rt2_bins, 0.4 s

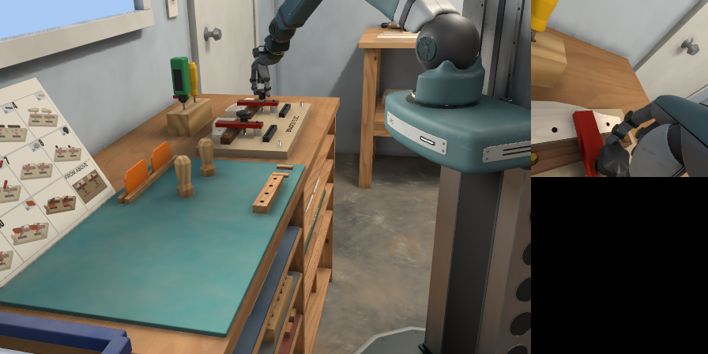R 249 -714 892, 1 -1 -100, 20 -98 1, 16, tips 5 25 125, 26 67 126, 6 44 70. Base. Camera 671 857 1284, -24 -89 -39, -96 27 -3

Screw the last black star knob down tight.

0 128 128 128 128 128 128 245 129 121 129 124 136 130 128 128 128 128 128 128
